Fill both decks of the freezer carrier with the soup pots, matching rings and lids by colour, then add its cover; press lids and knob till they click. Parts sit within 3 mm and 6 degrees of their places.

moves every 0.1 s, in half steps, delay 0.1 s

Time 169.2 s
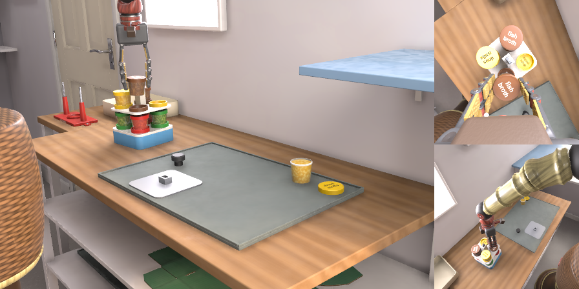C517 R435563630499600507599500517056e391428556

R498536495
R499526497
R499522497
R499512497
R500504496
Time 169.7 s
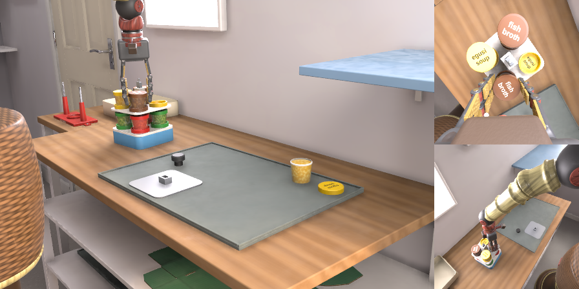C517 R435574630499600508599500517056e393433560

hold
hold
R498504495499500502516
hold
hold
hold
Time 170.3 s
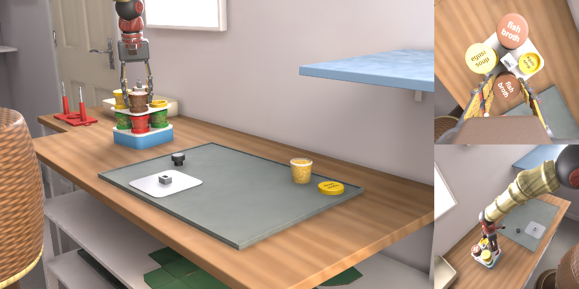C517 R435574630499600508599499517056e393433560

R498502495
hold
hold
hold
R499484497
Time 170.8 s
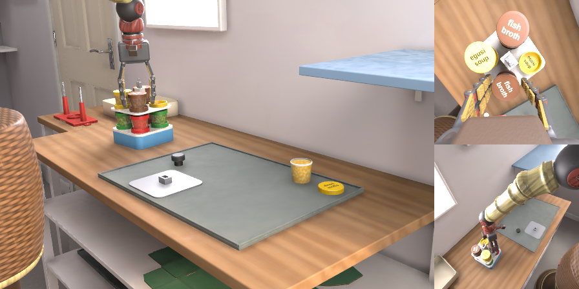C517 R435575630499600507599500517072e393433560

R499464497
R502436496
R508410490
R520402479
R540412465
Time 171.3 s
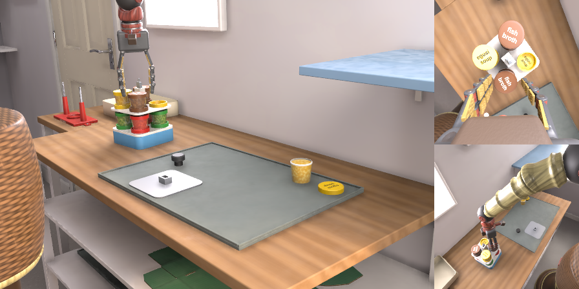C517 R436564629499600508599500517072e391428556

R560442449
R579474436497496501500
R587500429496496500500
R588518427494496499500
R586526426495496497500
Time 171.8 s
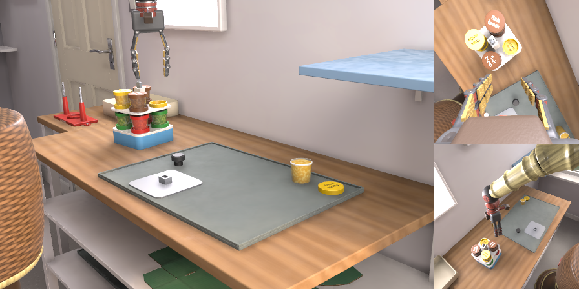C517 R451552617498600507598500519072e395423547

R584528425495494497500
R586526426495494497500
R586528426493496496500
R585528428493496496500
R585528428495496497500
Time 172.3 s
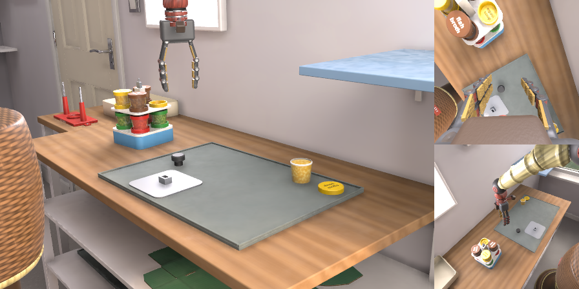C517 R473560599499600502597500523072e407428543

R585528428495494497500
R586528426495494497500
R585528428495496497500
R585528428495496497500
R585528428495496497500
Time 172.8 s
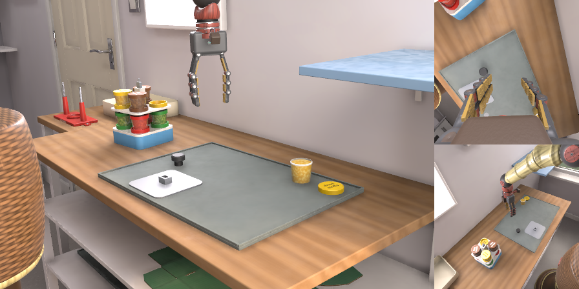C517 R493567583500600498596501527072e421436539

R585526428496496495500
R585526428494494494500
R583528427493494496500
R584528430495496497500
R586528431496496495500
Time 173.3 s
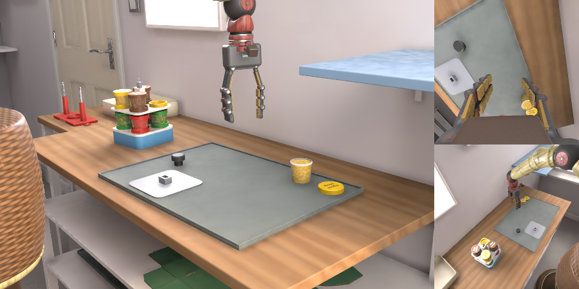C517 R517575563502600493595501532072e435447533

R583528432496494495500
R583526432493494496500
R584524430493496496500
R582526429496496495500
R579524427496496495500
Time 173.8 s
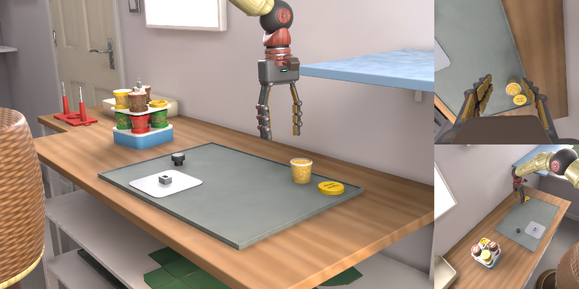C517 R539583545503599489593501536072e448462527

R575520422
R566516425
R554512427
R538504439
R525498454
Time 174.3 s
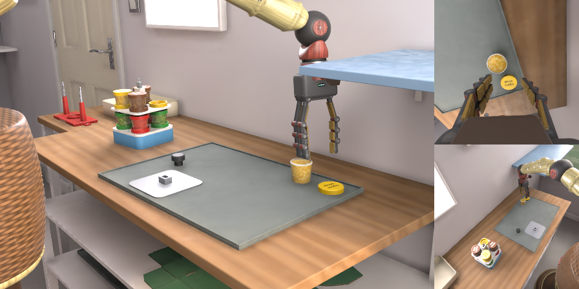C517 R558589526504599487593501537072e458479518

R512496474
R501496489
hold
R496496500
hold
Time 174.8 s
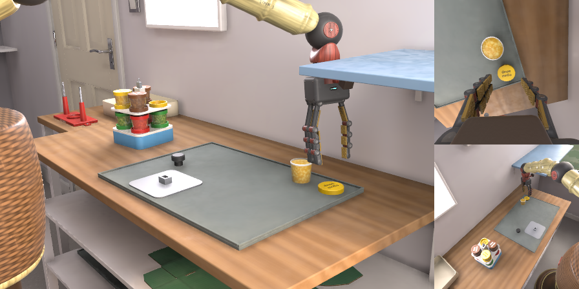C517 R562589519505599487593500537072e460483514

hold
hold
R495494502
R494494503
hold
hold
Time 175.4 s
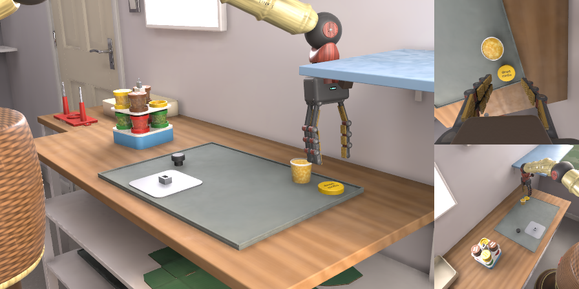C517 R562589520505599487593500537072e460482514

hold
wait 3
R496510495
R498528492
R499548490
R499554493
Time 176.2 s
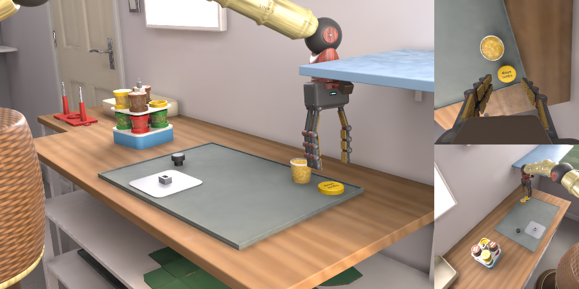C517 R562593519505599487593500537072e460484514

R498550495
R497538496
R497526496
R496520495
hold
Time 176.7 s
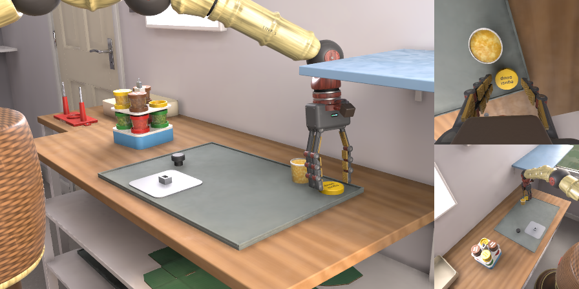C517 R562605517505599487593500537072e462493514

R496502500
R497496501
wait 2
R496494500500500500460
R496494500500500500460
R496496500500500500460
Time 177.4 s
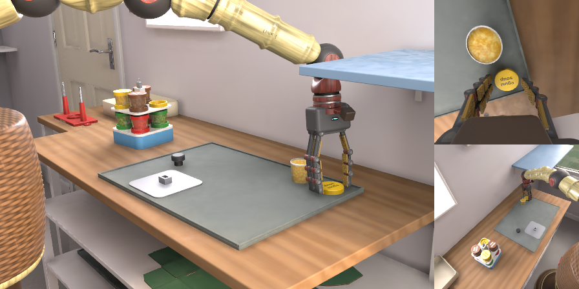C517 R562606517505599487593500537072e462495513

hold
hold
R496494500501500498460
R496494500501500498460
R496496500500500500460
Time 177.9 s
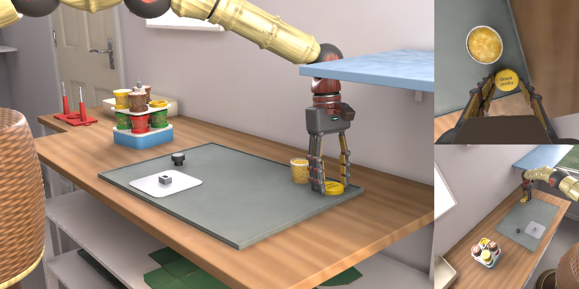C517 R562606517505599487593500537059e462494513

R496496500500500500490
R497496501500500500490
R496496500500500500490
R496496500
R495484502
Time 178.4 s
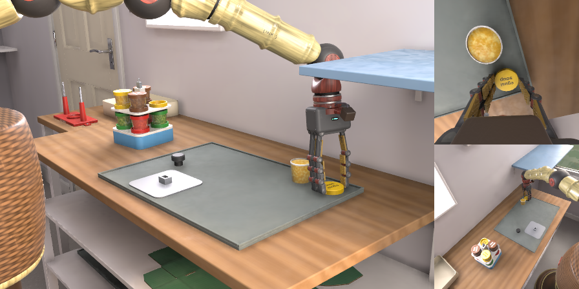C517 R562606517505599488593500537058e463495513

R495464504
R497440510500502500500
R498428517500504500500
R496430520500512500500
R489446524500520500500
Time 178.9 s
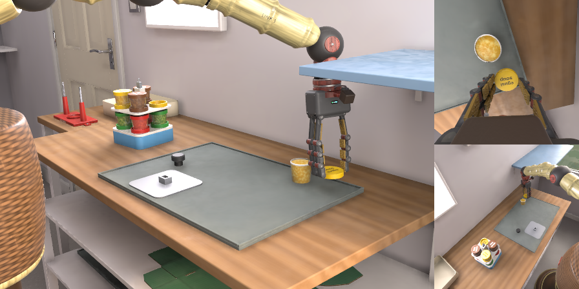C517 R563595520505599487594500535058e461488514

R481462526500530500500
R471470532500536500500
R464470537500538500500
R457470540500538500500
R456468542500532500500
